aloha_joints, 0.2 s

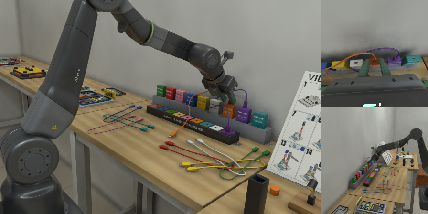R joints 6 33 75 10 28 -13, 725 -120 121, 70 0 -71, 0 -100 0, 30. Torso joints 303. Base. Camera -130 -672 385, 65 70 -29, 74 -67 4
[0.109, 0.579, 1.309, 0.168, 0.481, -0.231, 0.27, 0.303, 0.000, 0.000, 0.000]

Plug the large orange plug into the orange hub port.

[0.112, 0.546, 1.329, 0.167, 0.494, -0.232, 0.27, 0.303, 0.000, 0.000, 0.000]
